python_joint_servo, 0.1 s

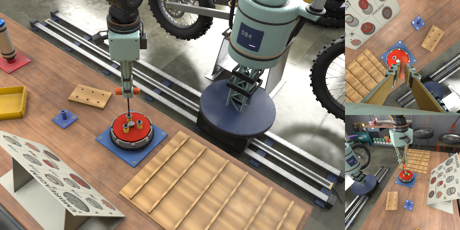R joints 4 45 84 0 51 -137, 915 -69 221, 0 0 -100, -74 -68 0, 16. Torso joints 167. Base. Camera 1454 472 960, -55 -37 -75, -61 79 6
arm.servo_j([0.077, 0.791, 1.459, -0.002, 0.892, -2.389])
arm.gripper.move(0.016)
torso.move(0.167)
base.move(0.000, 0.000, 0.000)

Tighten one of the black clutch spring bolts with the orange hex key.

arm.servo_j([0.077, 0.795, 1.462, -0.002, 0.886, -2.429])
arm.gripper.move(0.001)
